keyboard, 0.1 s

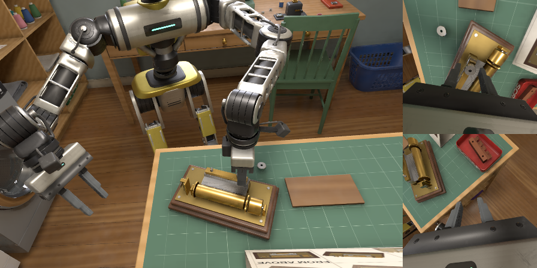R -274 452 280, 44 87 -24, -48 0 -88, 35. L 51 513 377, 0 100 0, -13 0 -99, 42. Base. Camera 1413, -7 70 71, 100 10 0

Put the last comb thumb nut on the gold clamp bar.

L> d3 r9 w4 q1
